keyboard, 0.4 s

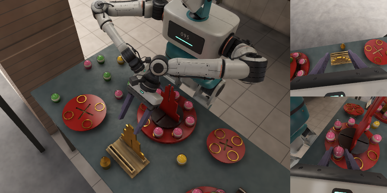R 76 986 754, 59 72 -36, -52 0 -86, 48. L -57 776 446, -41 82 -40, -69 0 72, 78. Base. Camera 1832, 0 80 60, 100 0 0

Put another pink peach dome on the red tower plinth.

R> f5 x3 L> f12
